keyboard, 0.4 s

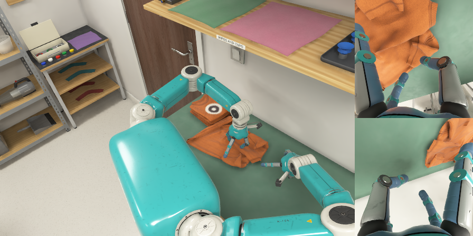R 302 948 688, 1 77 64, 2 -64 77, 33, tips 0 -23 123, 92 0 112, 0 23 123, -92 0 112. L 131 988 846, -8 100 4, 77 9 -63, 35, tips 0 24 123, 95 0 110, 0 -24 123, -96 0 109. Base. Camera 1895, -10 68 73, 99 14 0

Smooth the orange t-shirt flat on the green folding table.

L> d18 f26 s10 i4 q10 j7 x1
